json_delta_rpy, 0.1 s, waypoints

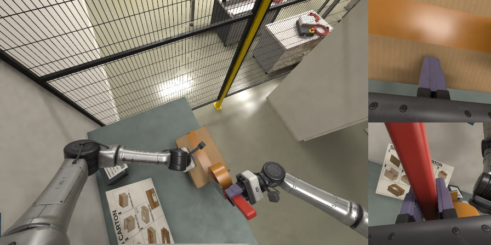R 167 -165 1249, -43 91 0, 77 36 52, 22. L 322 -33 1072, 15 -33 -93, -90 -43 0, 0. Base. Head 0 69. Camera 216 0 1840, 36 0 -93, 0 -100 0

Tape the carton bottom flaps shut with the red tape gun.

{"right": {"position": {"x": -26.9, "y": -12.2, "z": -7.1}, "rotation": {"roll": 1.6, "pitch": -3.4, "yaw": 0.4}, "grip": 0.00}, "left": {"position": {"x": -1.4, "y": 1.2, "z": -3.9}, "rotation": {"roll": 0.8, "pitch": 0.2, "yaw": 0.1}}, "head": {"pan": -0.5, "tilt": 0.0}}
